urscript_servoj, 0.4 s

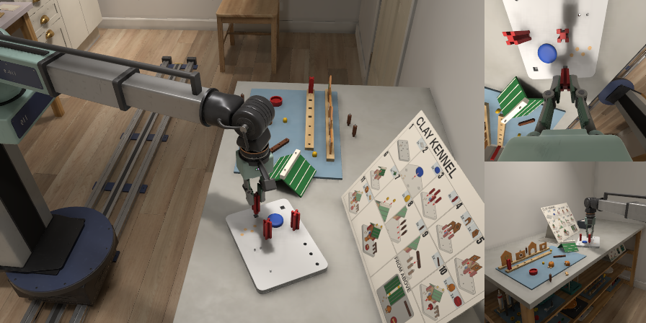R joints 20 92 203 193 0 -92 43, 853 -296 85, 0 0 -100, -89 -46 0, 15. Torso joints 615. Camera 936 -1012 826, -12 74 -66, 99 12 -4
servoj([0.3521, 1.6041, 0.203, 0.193, -0.0037, -1.6016, 0.7439])
rq_move(214)
set_torso([0.615])

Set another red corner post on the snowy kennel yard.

servoj([0.3521, 1.5990, 0.203, 0.193, -0.0025, -1.5977, 0.7443])
rq_move(230)
